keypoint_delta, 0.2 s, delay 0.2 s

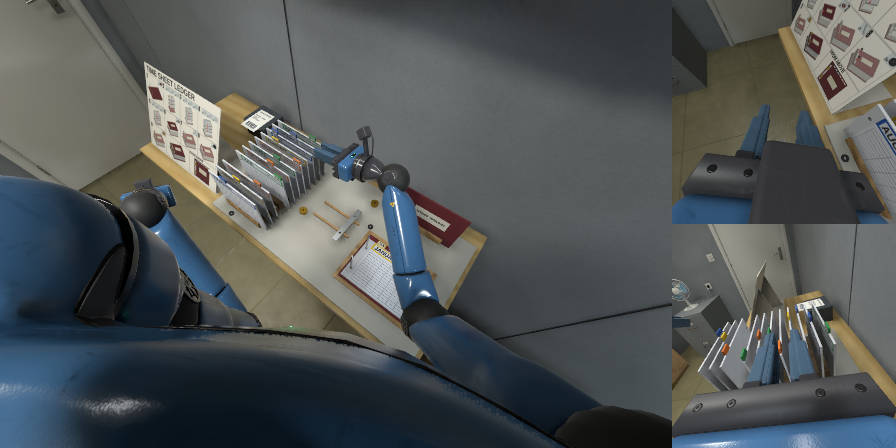R -38 497 524, -77 17 61, 63 6 78, 17. L -484 538 411, -51 58 64, 85 21 48, 36. Base. Head 17 60. Camera 741, 0 86 50, 100 0 0

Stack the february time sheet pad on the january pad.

R456551536501503500501498501 L500500499 B500500500
